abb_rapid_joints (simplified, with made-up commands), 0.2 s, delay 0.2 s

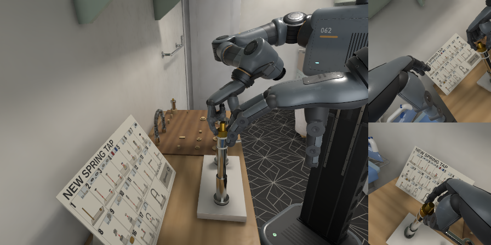R joints 66 45 -69 110 38 -89 114, 616 -43 287, 12 21 -97, 85 -53 0, 11, tips 13 28 123, 25 66 125, 6 45 63, -14 43 57. L joints 58 50 -28 77 91 -67 -29, 718 190 386, 15 -21 -97, -55 79 -26, 96, tips 17 13 122, 29 -106 123, 6 -107 125, -18 -107 121. Torso joints 777. Base. Camera 983 374 570, -46 -78 -42, -85 53 -6
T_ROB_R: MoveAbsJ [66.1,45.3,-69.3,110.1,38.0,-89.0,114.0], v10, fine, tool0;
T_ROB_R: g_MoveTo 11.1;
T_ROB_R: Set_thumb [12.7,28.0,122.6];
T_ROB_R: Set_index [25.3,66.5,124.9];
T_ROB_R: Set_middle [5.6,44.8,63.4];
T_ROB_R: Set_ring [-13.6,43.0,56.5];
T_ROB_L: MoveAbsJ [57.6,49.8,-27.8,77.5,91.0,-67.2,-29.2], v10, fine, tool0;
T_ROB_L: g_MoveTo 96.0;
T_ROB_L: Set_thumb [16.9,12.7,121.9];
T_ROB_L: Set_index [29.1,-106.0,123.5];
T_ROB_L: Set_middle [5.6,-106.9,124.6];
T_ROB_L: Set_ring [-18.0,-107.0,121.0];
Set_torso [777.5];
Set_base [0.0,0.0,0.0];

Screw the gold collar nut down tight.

T_ROB_R: MoveAbsJ [67.9,38.6,-69.5,105.4,39.0,-102.6,128.8], v150, fine, tool0;
T_ROB_R: g_MoveTo 0.0;
T_ROB_R: Set_thumb [25.7,62.3,108.4];
T_ROB_R: Set_index [22.3,31.5,106.9];
T_ROB_R: Set_middle [5.6,44.8,64.1];
T_ROB_R: Set_ring [-13.5,43.1,56.6];
T_ROB_L: MoveAbsJ [57.6,49.9,-27.8,78.1,90.9,-67.2,-28.7], v20, fine, tool0;
Set_base [-0.1,0.0,0.0];
